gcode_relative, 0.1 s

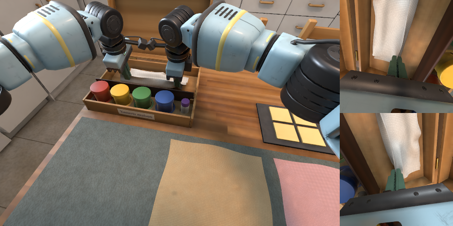R 679 -26 47, 20 -4 -98, 96 -21 20, 2. L 720 159 47, 21 -5 -98, -96 20 -21, 2. Base. Head 0 50. Camera 234 0 408, 64 0 -77, 0 -100 0

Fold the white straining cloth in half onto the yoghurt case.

T1 G91 G1 X-3.9 Y0.9 Z-4.8 A0.1 B1.2 C0.1 S0.0
T2 G91 G1 X-4.8 Y1.2 Z-4.3 A0.2 B1.2 C0.0 S2.8
